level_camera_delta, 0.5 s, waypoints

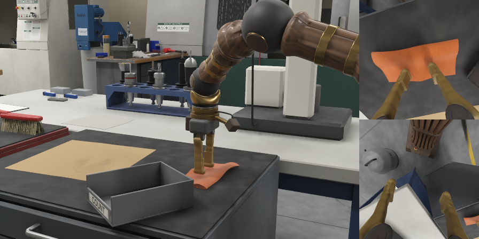R 529 219 991, 0 100 0, -95 0 -32, 100. L 61 344 1021, 0 100 0, -43 0 -90, 42. Camera 1250, 0 22 98, 100 0 0

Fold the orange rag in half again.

R500500500 L513514498500504500500
